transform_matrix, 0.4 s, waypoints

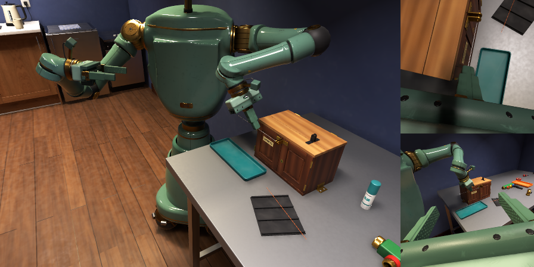R 459 -149 1168, -14 99 -9, 98 15 16, 110. L 411 304 996, 22 51 -83, 61 -74 -29, 0. Camera 1214 256 1450, -84 -15 -53, -18 98 0
right matrix: -0.171 0.975 -0.139 0.459 0.061 0.152 0.987 -0.149 0.983 0.161 -0.085 1.168; gripper: 0.110
left matrix: 0.765 0.606 0.221 0.411 0.441 -0.742 0.505 0.304 0.470 -0.289 -0.834 0.996; gripper: 0.000

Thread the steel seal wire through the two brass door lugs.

right matrix: -0.172 0.975 -0.139 0.458 0.061 0.152 0.987 -0.149 0.983 0.161 -0.085 1.168
left matrix: 0.764 0.606 0.221 0.419 0.441 -0.742 0.505 0.310 0.470 -0.288 -0.834 0.996
